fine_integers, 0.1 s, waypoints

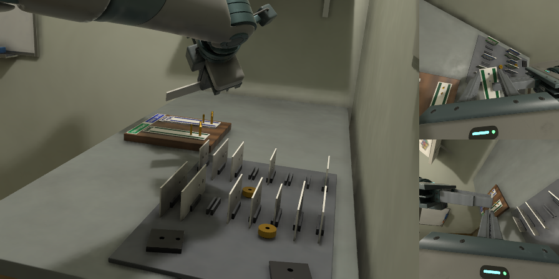R 585 -283 179, 20 84 -51, 24 -55 -80, 1. L 624 -266 190, 24 -55 -80, -20 -84 51, 50. Base. Camera 292 -1109 338, 33 89 -30, 94 -33 6
58502,-28348,17913,-21233,-1408,-3609,135,62358,-26582,18998,25431,-1730,3872,4956,0,0,0

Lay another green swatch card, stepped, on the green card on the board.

58512,-28367,17974,-21317,-1423,-3589,35,62308,-26646,19040,25412,-1757,3789,4456,36,55,5
